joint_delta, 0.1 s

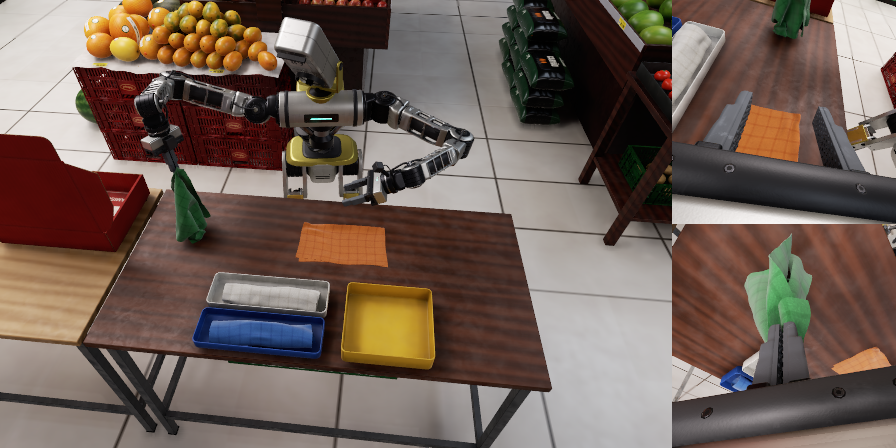R joints 34 108 -14 101 -64 98 -44, 319 -467 261, 14 12 -98, -79 61 -3, 2. L joints 81 53 -74 100 -39 61 -62, 429 71 225, -12 -90 -42, -99 13 0, 60. Torso joints 338. Base. Camera 1448 -10 1159, -69 3 -72, 4 100 0

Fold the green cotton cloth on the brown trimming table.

R404505640475534518459501 B500500500
